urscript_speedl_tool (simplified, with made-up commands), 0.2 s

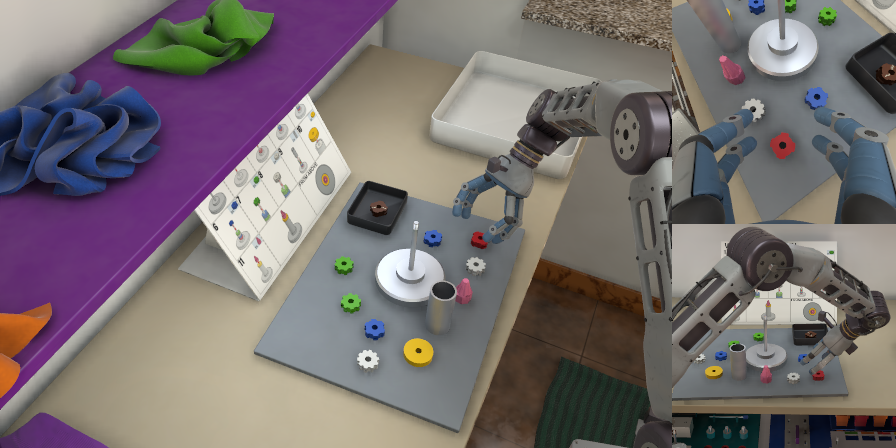R 279 908 910, -50 79 -35, -57 0 82, 68, tips 18 -42 147, 18 42 146, -18 42 147, -18 -42 147. Base. Camera 1821, 0 71 71, 100 1 0

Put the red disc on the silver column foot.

speedl(in_tool([-0.003, -0.005, -0.002, 0.00, 0.01, -0.03]), a=5)
rq_move(117)
set_thumb([0.000, 0.000, 0.000])
set_index([0.000, 0.000, 0.000])
set_middle([0.000, 0.000, 0.000])
set_ring([0.000, 0.000, 0.000])
set_base([0.000, 0.000, 0.00])
